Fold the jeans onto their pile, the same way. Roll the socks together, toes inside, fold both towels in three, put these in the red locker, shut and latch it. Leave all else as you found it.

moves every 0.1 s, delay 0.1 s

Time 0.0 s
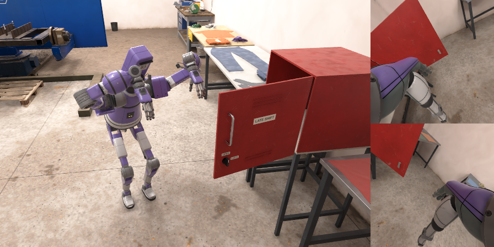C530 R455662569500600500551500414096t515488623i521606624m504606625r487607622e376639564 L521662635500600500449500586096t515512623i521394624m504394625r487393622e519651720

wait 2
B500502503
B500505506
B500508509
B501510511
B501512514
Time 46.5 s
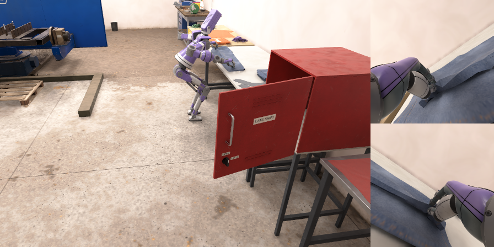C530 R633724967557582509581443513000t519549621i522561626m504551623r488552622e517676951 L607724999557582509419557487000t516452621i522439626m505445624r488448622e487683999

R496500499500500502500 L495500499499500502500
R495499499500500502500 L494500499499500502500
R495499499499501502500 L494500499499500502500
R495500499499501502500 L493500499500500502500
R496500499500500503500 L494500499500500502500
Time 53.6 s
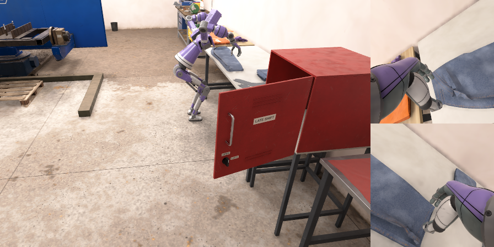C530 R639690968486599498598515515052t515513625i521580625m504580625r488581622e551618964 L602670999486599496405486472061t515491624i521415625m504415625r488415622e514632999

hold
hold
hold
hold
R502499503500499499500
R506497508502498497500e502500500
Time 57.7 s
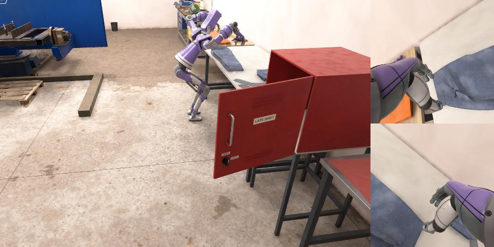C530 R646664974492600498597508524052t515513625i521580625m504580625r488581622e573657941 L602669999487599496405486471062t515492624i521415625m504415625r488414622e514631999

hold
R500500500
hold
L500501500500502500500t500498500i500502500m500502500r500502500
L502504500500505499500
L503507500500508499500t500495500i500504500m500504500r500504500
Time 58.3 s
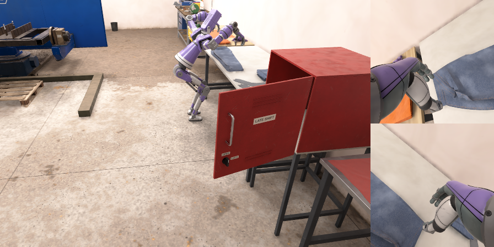C530 R646664974492600498597508524052t515513625i521580625m504580625r488581622e573657941 L603670999487599496405486473060t515491624i521416625m504416625r488415622e514632999

L504511500500511499500t500491500i500504500m500502500r500504500
L504514501500514499500t500499500i500501500r500501500
L504515501500515498500t500497500i500504500m500505500r500504500
L504516501500514498500t500497500i500505500r500505500
L504517500500514499500i500505500m500505500r500505500
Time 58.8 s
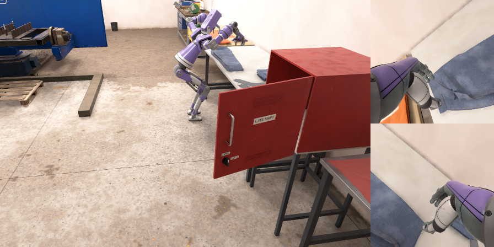C530 R646664974492600498597508524052t515513625i521580625m504580625r488581622e573657941 L605676999489599499401489495049t515485624i521421625m504421625r488420622e515641999

L504519500499515499500t500496500i500505500m500505500r500506500
L504520500499515499500t500496500i500505500m500505500r500506500
L504521500500514499500i500505500m500505500r500506500
L503521500500514499500t500496500i500505500m500505500r500505500
L503522500500514498500t500493500i500505500m500505500r500506500
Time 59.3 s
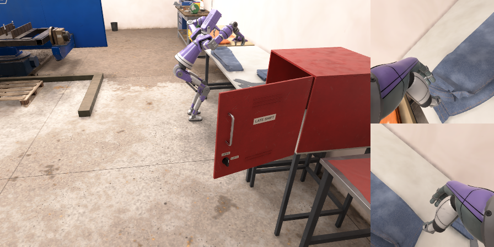C530 R646664974492600498597508524052t515513625i521580625m504580625r488581622e573657941 L607687999491600501403491522035t515479624i521429625m504429625r488430622e518650999

L503523501500514498500t500496500i500505500m500505500r500505500
L502524501500514499500t500493500i500505500m500505500r500506500
L502524500500514499500t500496500i500505500m500505500r500505500
L502525500500515499500t500493500i500505500m500505500r500506499
L502526500500515499500t500496500i500505500m500505500
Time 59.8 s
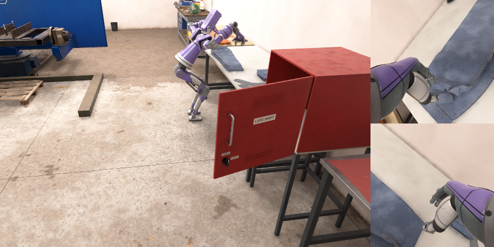C530 R646664974492600498597508524052t515513625i521580625m504580625r488581622e573657941 L608699999494600503412494547019t515471624i521437626m504437625r488438622e521657999

L501526500499514499500t500496500i500505500m500505500r500504500
L501527500499514498500t500496500m500504500r500502500
L501529501499514498500t500496500i500503500m500503500
L501532501499514499500t500492497i499506498m500502499
L500530500499513499500t500499500i500501500m500501500
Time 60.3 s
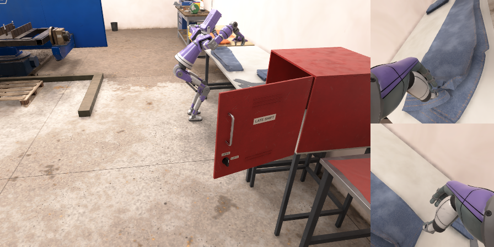C530 R646664974492600498597508524052t515513625i521580625m504580625r488581622e573657941 L609714999498600502427497568005t515464624i521444626m504443625r488443621e525663999

L500525500499511499500t500495499i500503499m500501500
L500517500500507499500t501488496i500507498m500504499
L500508500500503500500t500501501i500498500m500500501
L500502500m500499501
hold
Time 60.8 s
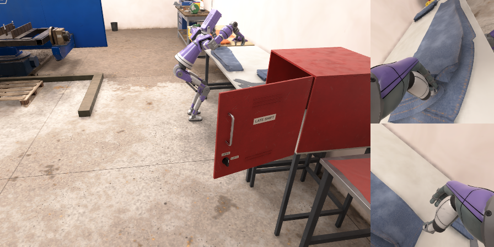C530 R646664974492600498597508524052t515513625i521580625m504580625r488581622e573657941 L609724999499600501437498578000t515459623i521446625m504445625r488443621e528666999

Lm500499500
Lt500501500
L500501500
hold
L500501500
L500501500
L500502500
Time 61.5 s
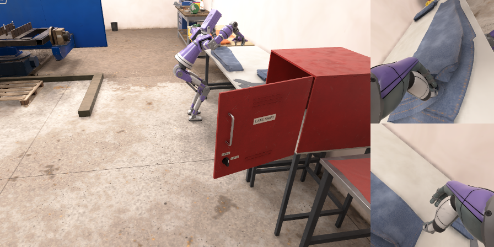C530 R646664974492600498597508524052t515513625i521580625m504580625r488581622e573657941 L609724999499600502437498578003t515462624i521444625m504444625r488443621e528666999

hold
L500501500
L500501500
L500502500
hold
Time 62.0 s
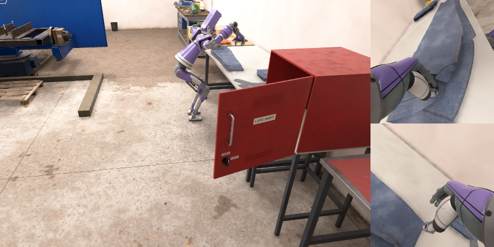C530 R646664974492600498597508524052t515513625i521580625m504580625r488581622e573657941 L609725999499600501437498578003t515462624i521444625m504444625r488443621e528666999

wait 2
L500501500
L500503499
L500505499
L500505500
L500504500i500500501
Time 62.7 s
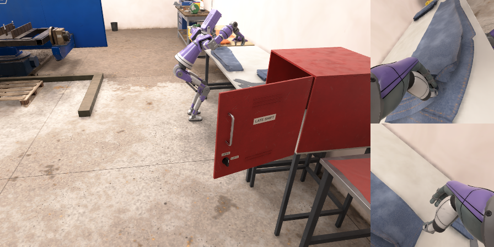C530 R646664974492600498597508524052t515513625i521580625m504580625r488581622e573657941 L609726999499600501437498578003t515462624i521444625m504444625r488443621e528666999

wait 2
Li500499500
hold
Li500498500
L499501501500501500500m500499500
L498501503500503500500
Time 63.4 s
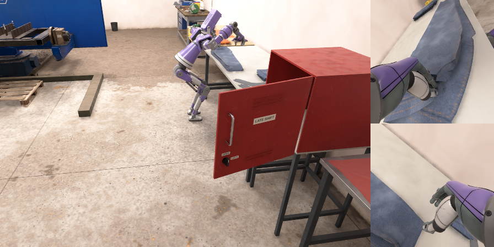C530 R646664974492600498597508524052t515513625i521580625m504580625r488581622e573657941 L609727999499600501437498578003t515462624i521445625m504444625r488443621e528666999

L497501505500504500500
L497501506500504500500
L496501506500504500500
L496501506500505500500
L496501506500505501500m499501500
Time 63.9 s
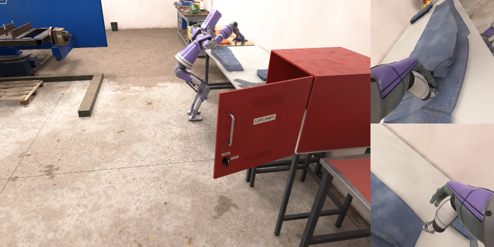C530 R646664974492600498597508524052t515513625i521580625m504580625r488581622e573657941 L607727999500600501443499582005t515462624i521443626m504443625r488443621e529667999

L497501505500505501500i500501500
L497501506501505500500
L496501506501505500500i500502500
L496501507500505500500m501501499
L497501508500505500500
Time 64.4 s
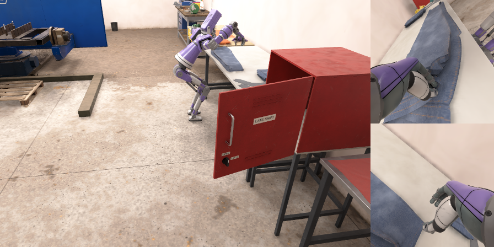C530 R646664974492600498597508524052t515513625i521580625m504580625r488581622e573657941 L606727999499600502451498587004t515462624i521443626m503443625r488443621e531668999

L497501508500505500500
L497501507500505500500
L497500506500505500500i500501499
L496501507501505500500
L496501508501505500500
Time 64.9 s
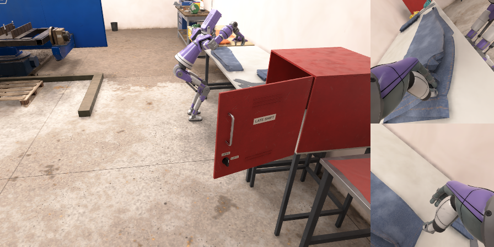C530 R646664974492600498597508524052t515513625i521580625m504580625r488581622e573657941 L604727999500600501460499592003t515462624i521445625m504444625r488443621e533670999

L497501507500505501500m500500501
L498501507500505501500
L498501508500505500500i500499500
L497501508500505500500
L497501508500505500500
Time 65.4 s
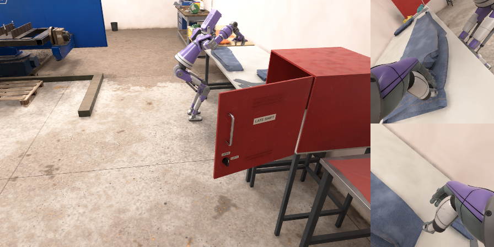C530 R646664974492600498597508524052t515513625i521580625m504580625r488581622e573657941 L602728999500600501469499595003t515461624i521444625m504444626r488443621e536672999

L497501508501504500500t499502501
L497501508501504500500
L498502507500504500500
L499502504i500500501m500502499
Lt500502500
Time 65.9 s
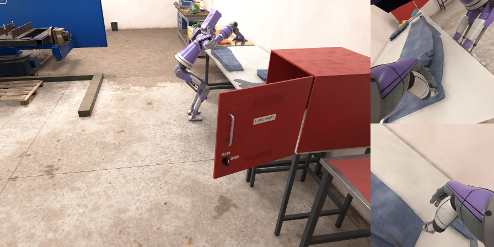C530 R646664974492600498597508524052t515513625i521580625m504580625r488581622e573657941 L601728999500600501476499597003t515461625i521443625m504443626r488443621e538674999

Li500501500
Lt500503500
L500497501500499501500t500508501i500497500m500496500r500496500
L501487501501496501500t500511501i500494500m500493500r500495500
L503475500501492501500t500508500i500496500m500495500r500497500
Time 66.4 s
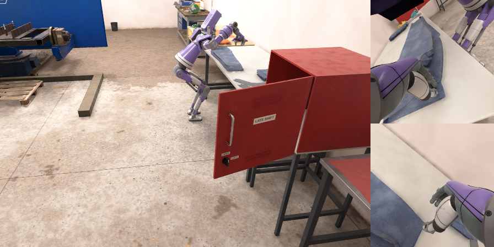C530 R646664974492600498597508524052t515513625i521580625m504580625r488581622e573657941 L601727999499600502475498597009t515466625i521442626m504442625r488441621e538674999

L504464498500490500500t500506500i500493500m500493500r500493500
L506459496500489500500t500501500i500497500m500497500r500496500
L509457495500489500500t500505500i500493500m500493500r500492500
L510461494500490500500t500502500i500497500m500497500r500497500
L509469494500492500500t500506500i500493500m500493500r500493500
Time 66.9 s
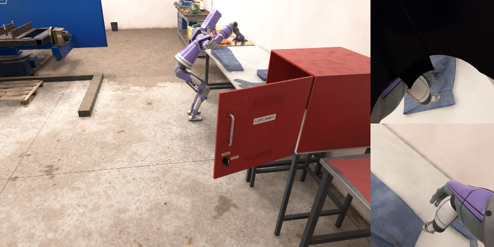C530 R646664974492600498597508524052t515513625i521580625m504580625r488581622e573657941 L604707999499600502457497590026t515474625i521433626m504433625r488432621e537671999

L507479495500495500500t500505500
hold
L501498499
L500500500
hold
L500503499500499500500
